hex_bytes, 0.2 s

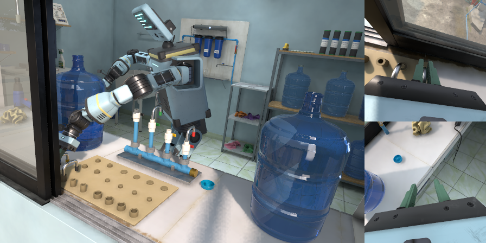R -577 395 1784, -64 74 -20, -30 0 95, 44. L -496 529 985, -33 75 -57, -87 -2 49, 11. Base. Camera 608, 3 29 96, 100 -10 0

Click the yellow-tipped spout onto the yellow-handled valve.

94677D6A38008008009A08D78116EB7EA802812FFF800800800
